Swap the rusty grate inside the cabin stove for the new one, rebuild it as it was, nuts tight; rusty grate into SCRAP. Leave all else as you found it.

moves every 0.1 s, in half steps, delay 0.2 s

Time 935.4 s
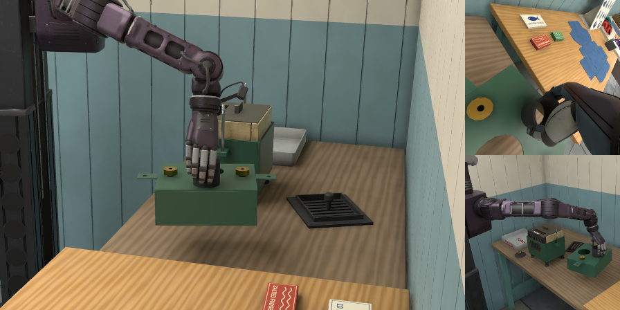C518 R488625603493595530503531405050t517520604i519583605m503582605r488572602l477571593e428551631

R460522471502518500500
R464518475502516500500
R469514482502512498500
R475510486502510498500
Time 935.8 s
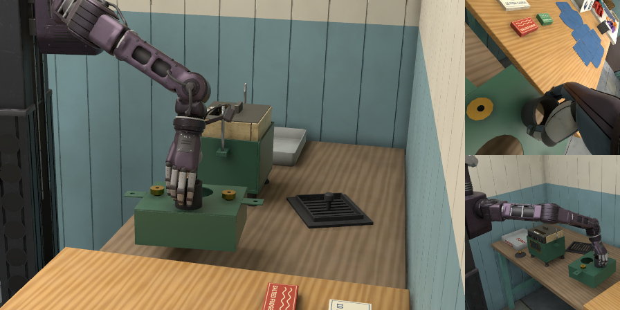C518 R479635594498595531487530406050t517520604i519583605m503582605r488572602l477571593e427556631

R482504493
R488500497504504500500
hold
hold
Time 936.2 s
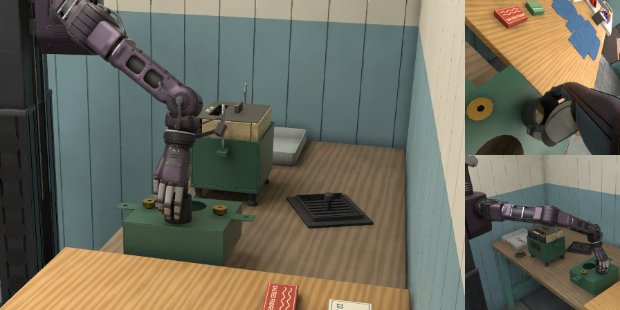C518 R475640590500595530480529407050t517520604i519583605m503582605r488572602l477571593e427559631

Rr501497500
hold
Rr501495499
R496490506
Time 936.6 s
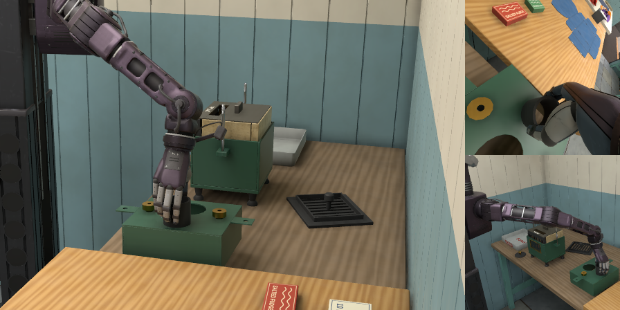C518 R475641590500595531479530407050t517520604i519583605m503582605r488572602l477571593e427560631

R496498506506500498500r501497500
R495506508r501499500
R496508506508500501500
R496508506r501495500
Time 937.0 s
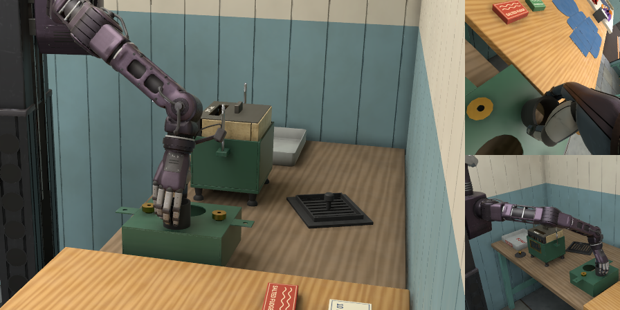C518 R475643590500595532479531407050t517520604i519583605m503582605r488572602l477571593e428560632

R496506506
R494504506
R494500506r501497500
R494496504
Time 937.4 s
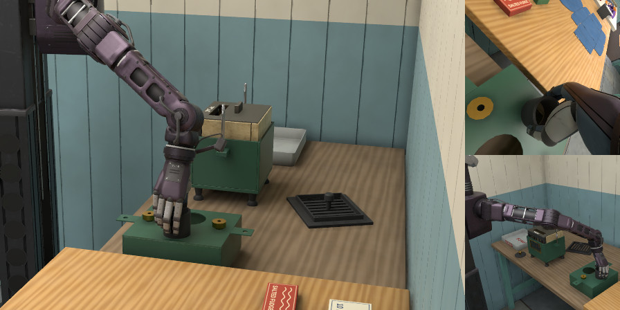C518 R475648590499594533479532408050t517520604i519583605m503582605r488572602l477571593e431564634

hold
hold
hold
R496488500502500504500
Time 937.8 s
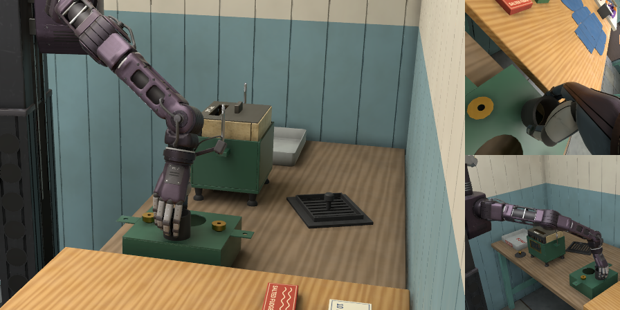C518 R475649591499594533479532408050t517520604i519583605m503582605r488572602l477571593e432566634

hold
R496488502
hold
R496486504500500504500
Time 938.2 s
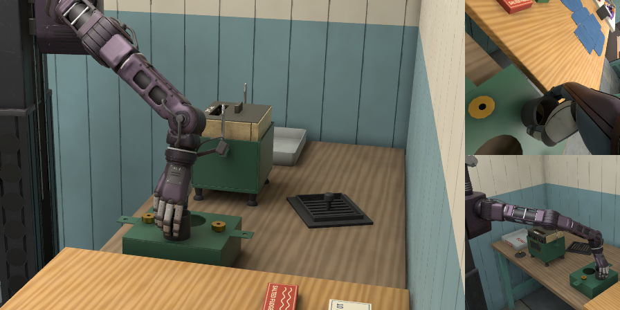C518 R475649590497595532479531407049t517520604i519582605m503582605r488572602l477571593e433566635

hold
R498486504502500502500r501495499
hold
Rt504547469r501497500
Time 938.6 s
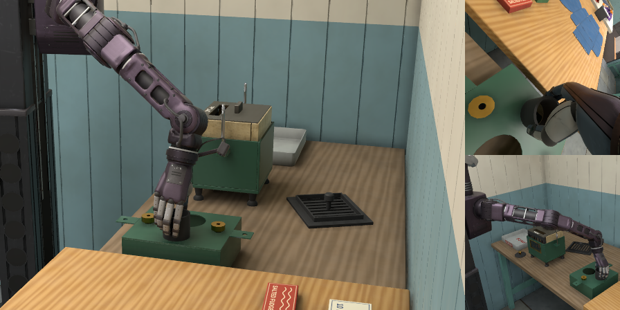C518 R475649590495595532478530407049t517521604i519582605m503582605r488572602l477571593e434566636

R496484504500500504500r501499500
hold
Rr501495500
Rr501494500
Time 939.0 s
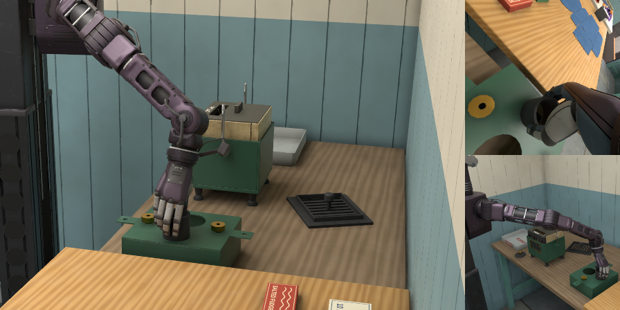C518 R475649590493595532478529407049t517521604i519582605m503582605r489572602l477571593e434567636

R496496506500500494500t503545472i498464497m501480498
Rt500523492i499484501m500491500r500498500
Rt500499500i500501500m500501500r500501500
Rt500498500i500503500m500503500r500504500l500503499
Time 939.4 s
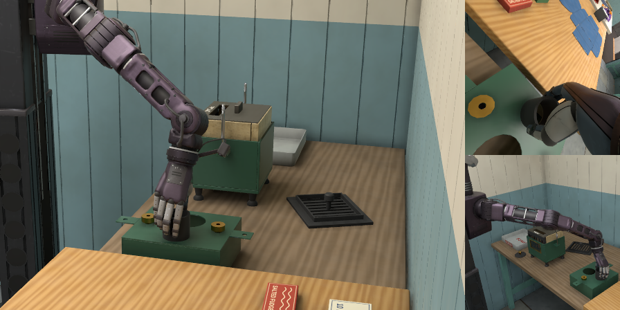C518 R475649590495595531478529407049t517521604i520583605m502582605r489572602l477571593e434567636

Rt500496500i500504500m500504500r500505500l500505499
Rt498480499i499506499m501507500r501511499l499511496
Rt497468498r501512500l499512495
Rt496475499i498501500m501503500l499510495
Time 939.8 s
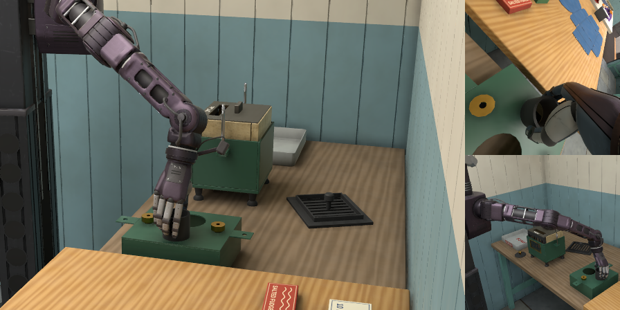C518 R475648590495595532478530407058t518517604i520587604m502586605r488576602l477575591e434566636

Rr500507500l500506497
Rt498498499m500499500r500504500
hold
hold
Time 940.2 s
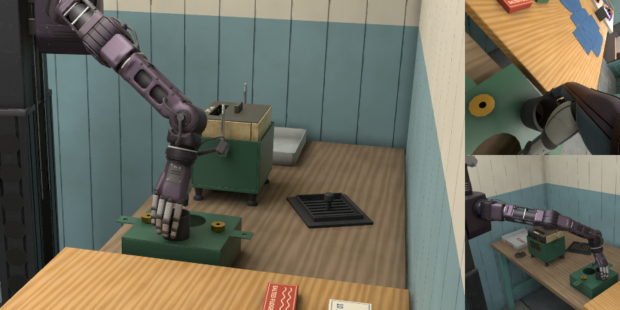C518 R474648590495595532478530407081t513489603i518590604m503590605r489590602l476588586e434567636

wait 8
R502498504
hold
hold
hold
hold
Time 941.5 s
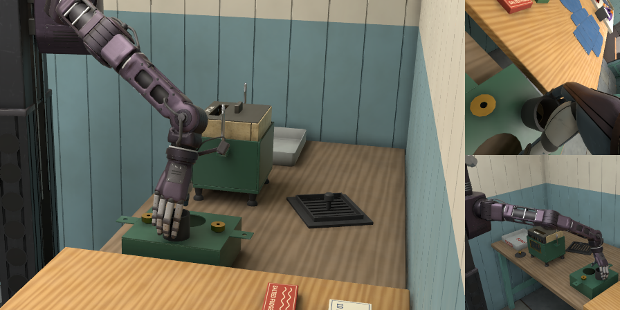C518 R475648590495595532478530407081t513489603i518590604m503590605r489590602l476588586e434567636

hold
Ri500499500
hold
hold
Rt500500501i500501500
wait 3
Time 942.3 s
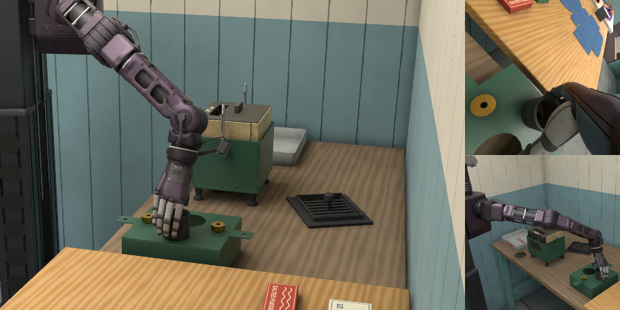C518 R475648590495595532478530407081t513489603i518589604m503590605r489590602l476588586e434567636

R498490502
R498482500
R498466500
R496456502
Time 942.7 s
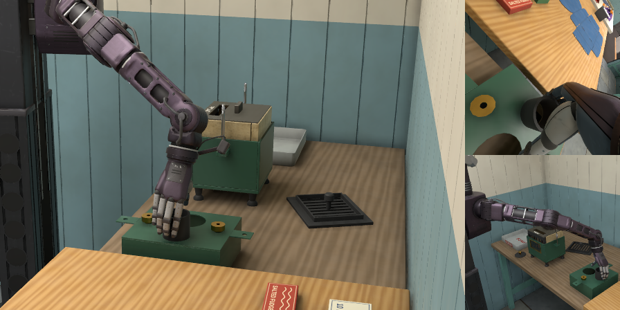C518 R475648590495595532478530407081t513489603i518589604m503590605r489590602l476588586e434566636

R498454502
R498462502
R500478504
hold
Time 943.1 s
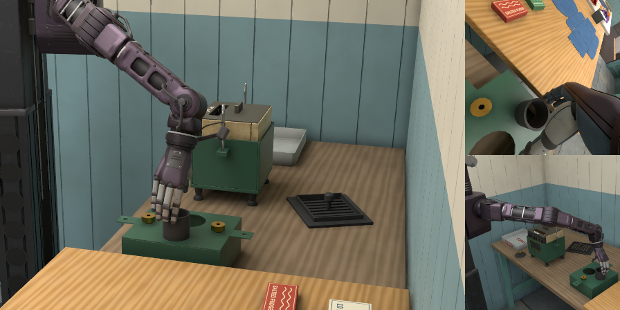C518 R475640590495595532478530407081t513489603i518589604m503590605r489590602l476588586e431561633

hold
R498498502
hold
R500488506t500517501i500488501m500487500r500488500l500491504
R503470516500496500500
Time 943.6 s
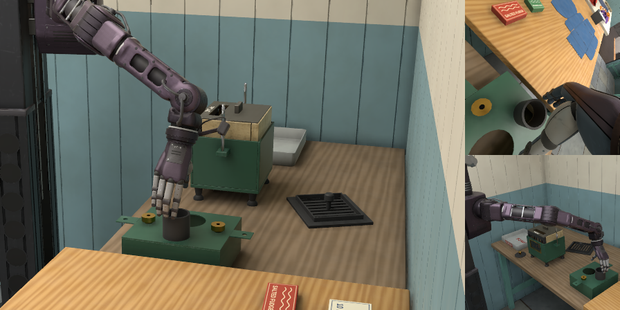C518 R475638590495595532478530407081t513489603i518589604m503590605r489590602l476588586e429560632

R508460535498486498500t500514500i500487500m500488500r500489500l500493504
R512462559496474496500t500512500i500489500m500488500r500489500l500491503
R517468575496466494500t500513500i500488500m500488500r500489500l501483502
R520470584496464494500t500508500i500488500m500488500r500489500
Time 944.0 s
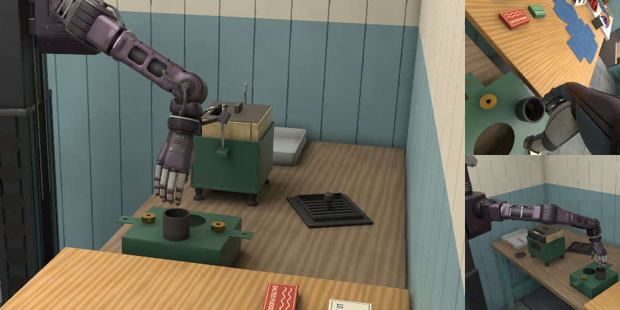C518 R476633594494595531484529406056t513506604i517575605m503576605r489577602l476579590e426557631

R520472586496464494500t500504500i500495500m500495500r500489500
R520472586496464494500t500502500i500495500m500495500r500495500e478488492
R522472588498462494500t500502500m500496500r500495500e486490495
R520472588498462494500t500503500m500499500e490492497
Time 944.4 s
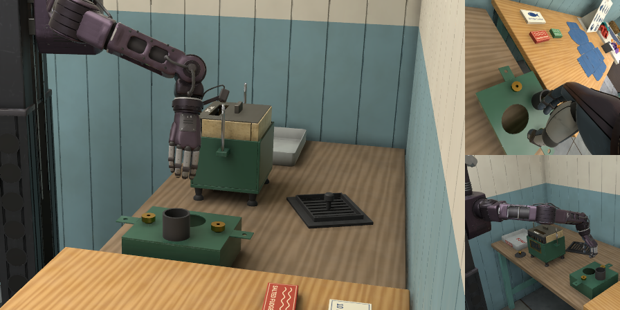C518 R480627611491596525510526404035t513516604i517563605m503563605r489563603l477562592e418553628

R520472588496462494500t502522494i500488497m500494498e496496500
R520472584496464494500t500508498i500495499m500498499
R522470586496462494500t500496501i500502501m500500501
R520470586498462494500t499489503
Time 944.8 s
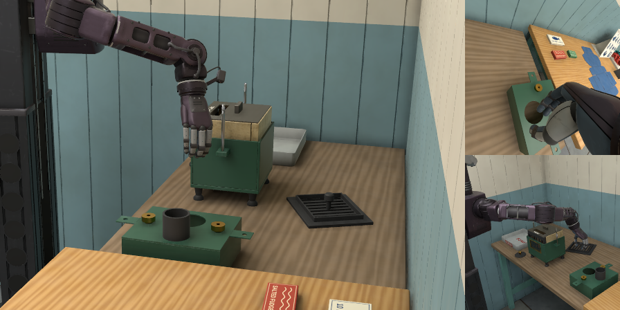C518 R484621628489597520536522409016t514528602i517554604m503558604r489560603l477562592e416552627

R520470588498462494500i500504501m500501501e518488507
R520472586496464494500e524484508
R522470586496464494500
R522470588496464494500
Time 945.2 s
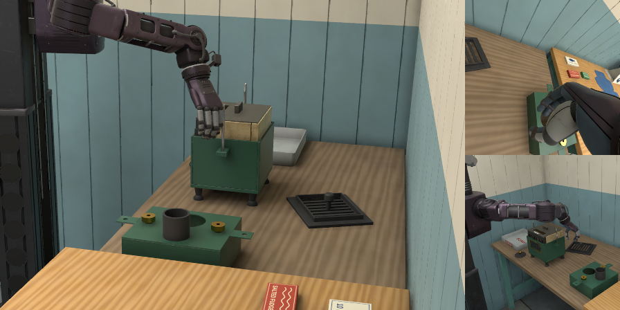C518 R488615644489598515559518422027t513520605i517559606m503560606r489560603l477562592e418550628

R524470588497462492500
R524470588497462492500
R522470586497464492500e539480519
R522470586497464492500
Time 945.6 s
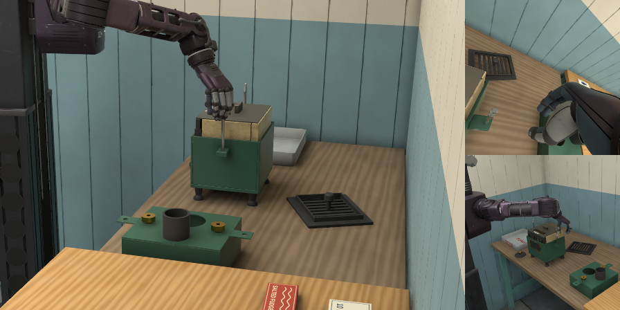C518 R492610660491599509576513437028t513520605i517559606m503560606r489560603l477562592e425547630

R524470586497462492500
R524470586496462494500
R524470588497464492500
R522470588497464492500e544480531
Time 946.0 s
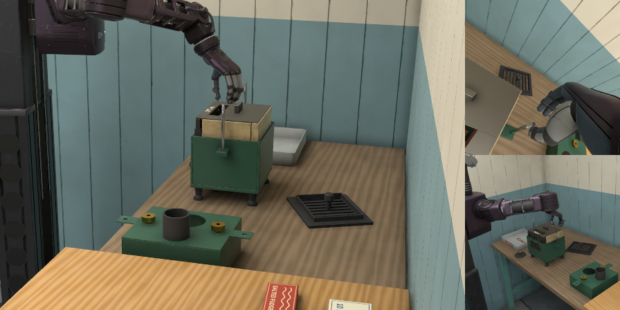C518 R498603679495600504592506462028t513520605i517559606m503560606r489560603l477562592e434543635

R524470588497462492500e544476535
R524472586497462492500e543476539
R522492582497466492500
R517526569498472494500
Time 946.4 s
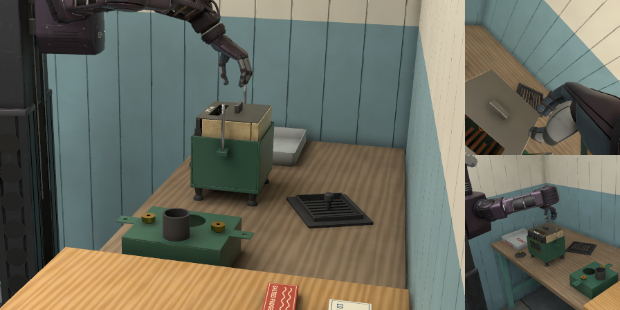C518 R503598696499600500599501487028t513520605i517559606m503560606r489560603l477562592e443539641

R511550549498480496500
R504552524
R499538508500496498500
R498518502
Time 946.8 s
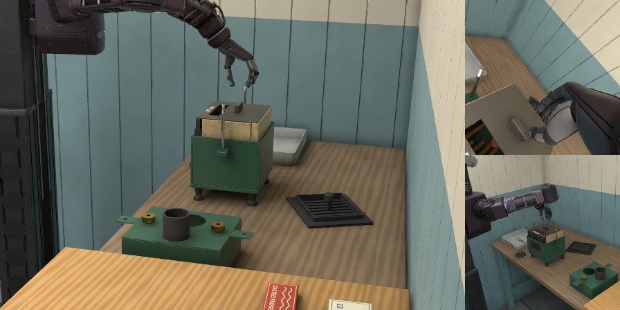C518 R506603708503600499600497505028t513520605i517559606m503560606r489560603l477562592e452540648

hold
hold
R498514502
R496530502
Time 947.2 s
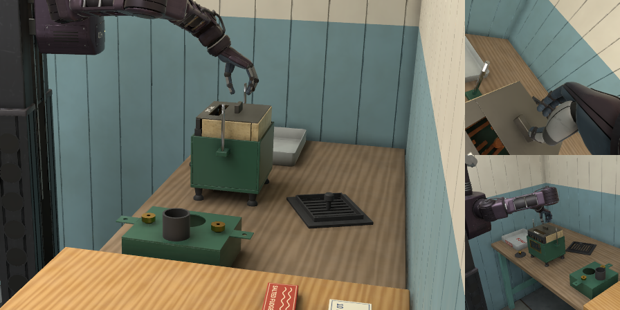C518 R506607709504600499600496506028t513520605i517559606m503560606r489560603l477562592e453543649

R496540502
R498540502
R498536502e506516504
R498530502
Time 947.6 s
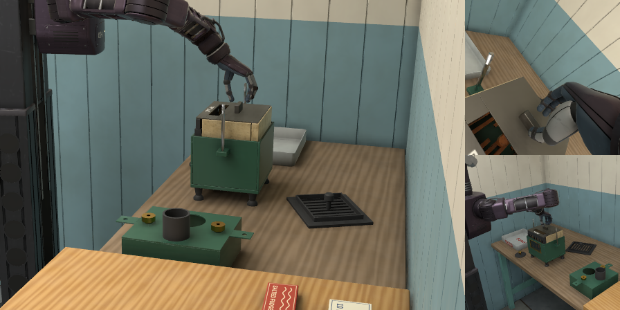C518 R506613708504600499600496506028t513520605i517559606m503560606r489560603l477562592e453546649

R498516502
R498506502
hold
Rt500506500i500494500m500494500r500494500l500496500
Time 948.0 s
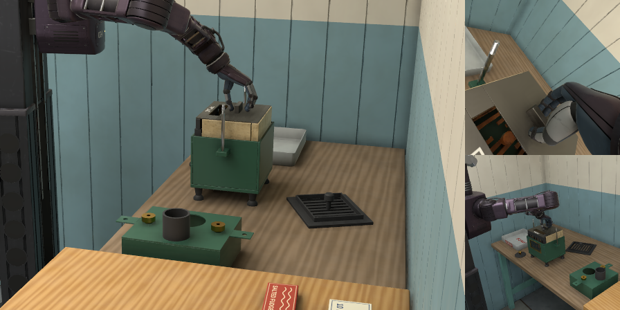C518 R506618709504600499600496506028t513520605i517559606m503560606r489560603l477562592e454549650

hold
Rt500506500i500494500m500494500r500494499l500496500
Rt500505500i500493500m500494500r500494499l500495500
Rt500505500i500494500m500494500r500494500l500495500
Rt500505500m500494500l500495500
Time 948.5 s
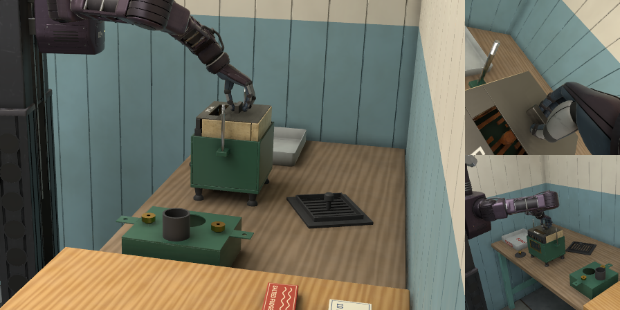C518 R506618709504600499600496506017t513524605i517554606m503554606r489554602l477558592e454549650

Rt500501500i500499499m500494500r500495500l500495500
Rm500494500r500494500l500495500
Rt501511497i500492498m500497499r500493500l500491500
Rt503527489i499483494m501494496l500492500
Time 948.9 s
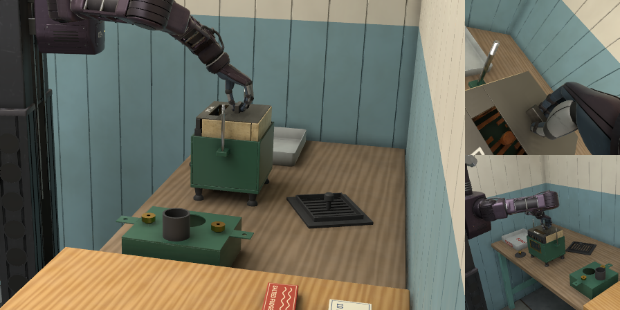C518 R506618709504600499600496506010t513527605i518551606m503547606r489547602l477551592e454549650

Rt505539478i498476490m501490493
Rt506541473i498475487m501488492r502494497
Rt505540474i498474487r502492496
hold
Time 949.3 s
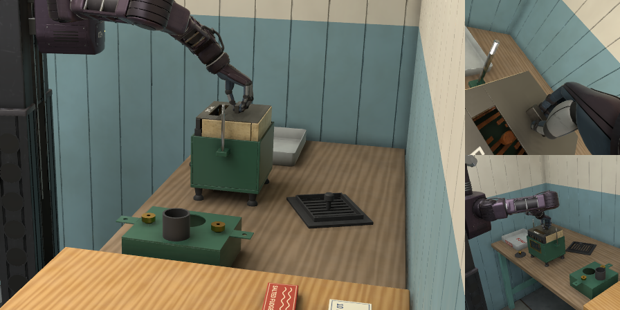C518 R506618708504600499600496506006t514530605i518550606m503546605r489543603l477543592e454549650

Rt504539475
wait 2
R500476504
R500450504
R500414502
R498388500e481438491
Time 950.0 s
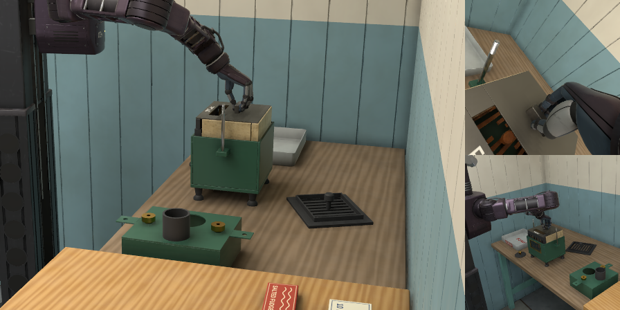C518 R506617708503600499600497506006t514530604i518550606m503546605r489542603l477543592e454549650

R498374494500496500500e471432486
R497380486500490500500e461440479
R498400470500480500500e452460470
R499422456500474500500t502540475i498473486m501489495e445476462
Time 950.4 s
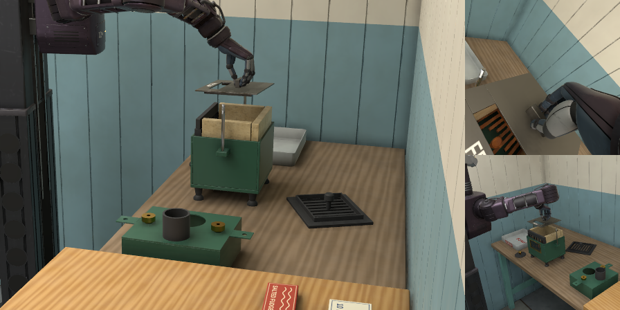C518 R506601708504600499600496506005t515530604i518550606m503545605r489541602l477543592e451538648

R500452450500472500500
R502470450500470500500
R499480452498470500500
R499480452498470500500
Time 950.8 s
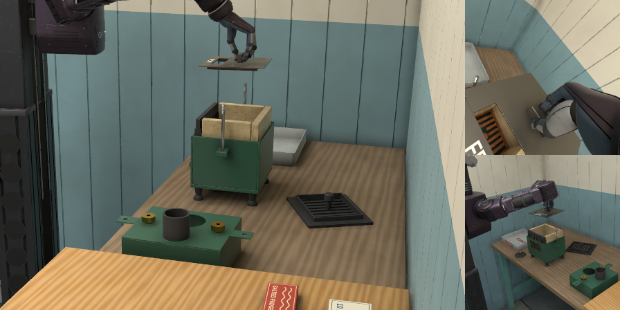C518 R506584701504600500598496520005t515530604i518550606m502545605r489540602l477543592e440533641

R500480450500470500500t501540475m503490494
R500482450500470500500
R500482450500468500500
R497480452498468500500
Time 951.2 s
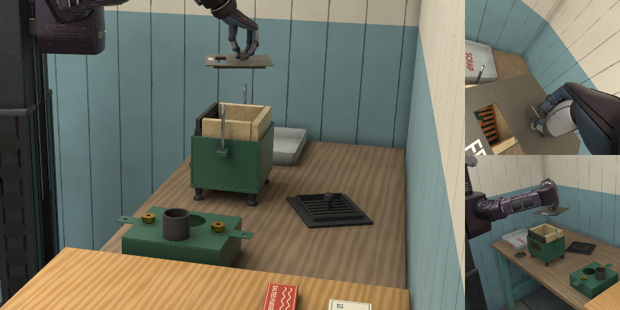C518 R507580689503600500591497542005t515530604i518550606m501544605r489540602l477543592e433536636

R498480450498470500500
R499480452498470500500t500540475m503489494
R500480450500470500500
R499480452500470498500e500500500
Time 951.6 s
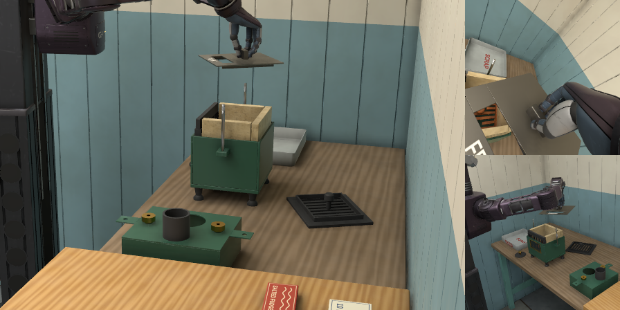C518 R507577678503600501580497560005t515530604i518550606m501544605r489540602l477543592e429539633

R498482450498470498500e506496502
R495484454498470500500
R491490457498470500500
R487498459500468500500t499540475m503488493
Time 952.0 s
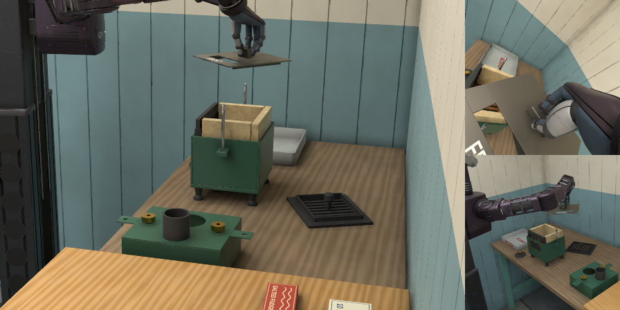C518 R508575667503600502565496576005t515530604i518550606m501544605r489540602l477543592e429540633

R479512462500470500500
R472524468498470500500m502489494
R462540475498470500500m498491495r501495497
R453552483498470500500i498476487m496492496
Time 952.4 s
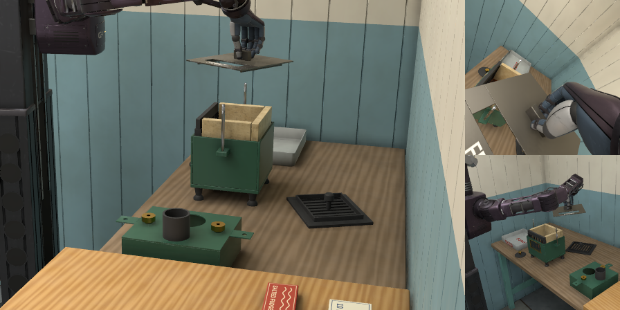C518 R506576658503600503548496588006t514529605i518549606m506546605r489541602l477543592e430541633

R443572490498470500500r502492496
R436582495498472500500m499489494
R434588501500476502500
R433588505500478502500m501488493
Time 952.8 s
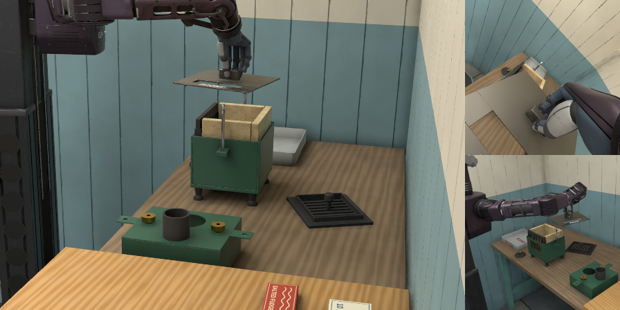C518 R497588654503600503528497596006t512529605i518548606m503546606r489543603l477543592e426547631

R433588509500478500500e465520487
R431590509500478500500e469518490
R433590509500480500500m504488493e472518494
R435590507498480500500e484518495
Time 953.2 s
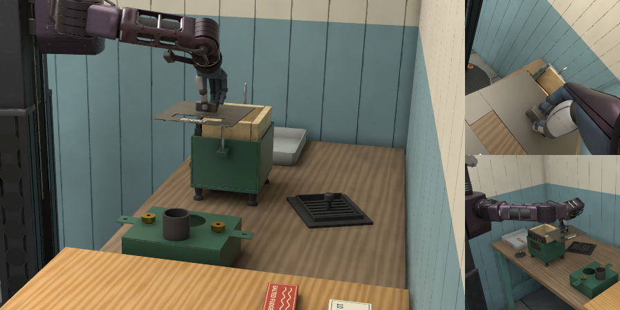C518 R484607654502600503511497599006t512529605i517548606m501545605r489543603l477543592e419552628

R447592506498482500500
R462598505500488500500
R480604505500494500500
R492608503
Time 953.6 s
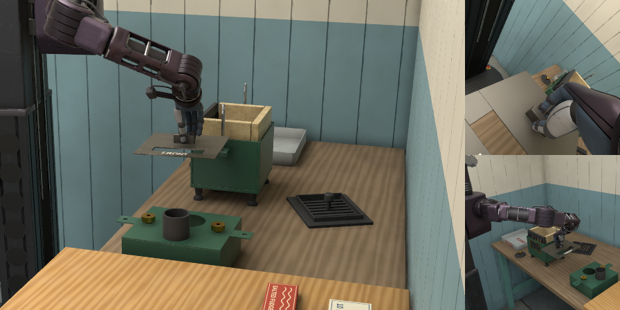C518 R472627655501600503497497600006t512529605i517548606m501545605r489543603l477543592e415556627

R498606502
R498598502
R498576502
R498550502
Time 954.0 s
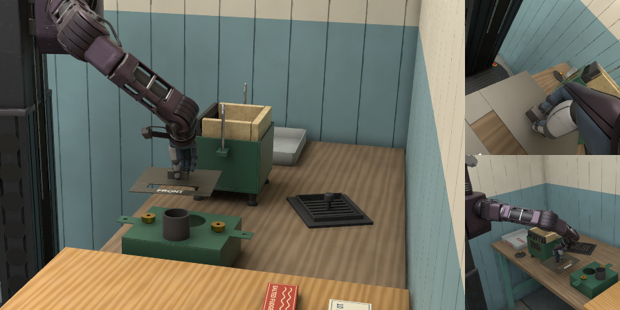C518 R469647655501600504495496600006t512529605i517548606m501545605r489543603l477543592e423564630

R498524502
hold
hold
hold
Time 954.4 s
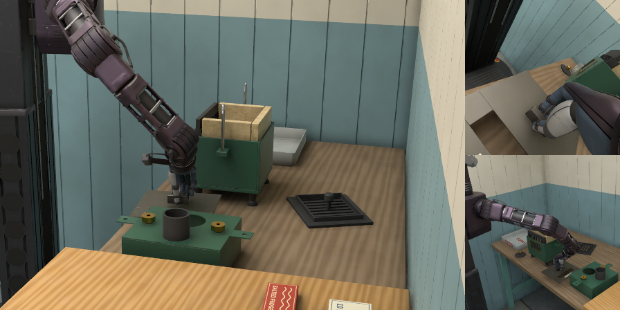C518 R469663655501600504495496600006t512529605i517548606m501545605r489543603l477543592e428572634

hold
R500506502496500504500
R500520504494500506500
R498528504492500505500
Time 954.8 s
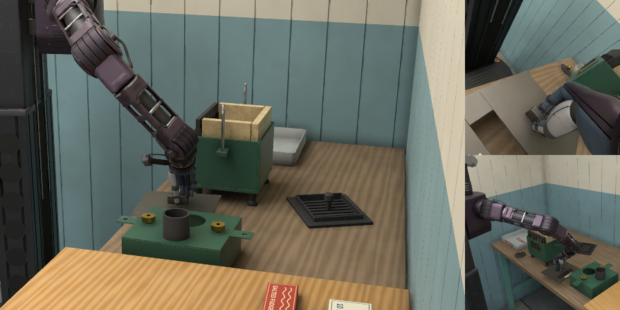C518 R469663655501600503495497600006t512529605i517548606m501545605r489543603l477543592e428572634

R498524504
R498518502496500502500
R500512502
hold
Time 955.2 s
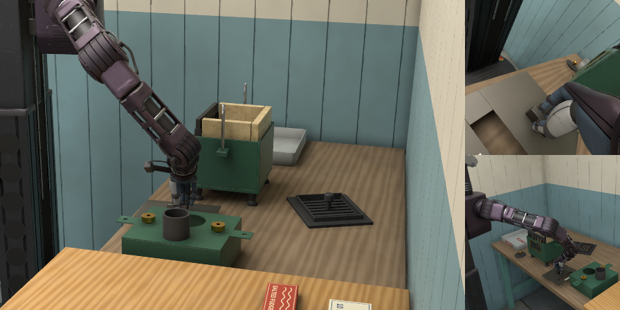C518 R469669656498600499495501600006t512529605i517548606m501545605r489543603l477543592e430575636

hold
hold
R498498502
R498500502
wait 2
R500494502
hold
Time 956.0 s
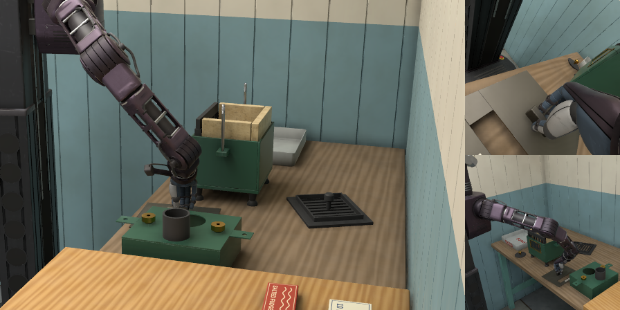C518 R469671656498600499495501600006t512529605i517548606m501545605r489542603l477543592e431577637

hold
hold
R498494502
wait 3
R500498502t501531485i499482492m503490495r501494497
Rt500510497i500495498m501497499r500498499
Rt500499500i500501500m500501500r500501500l500501500
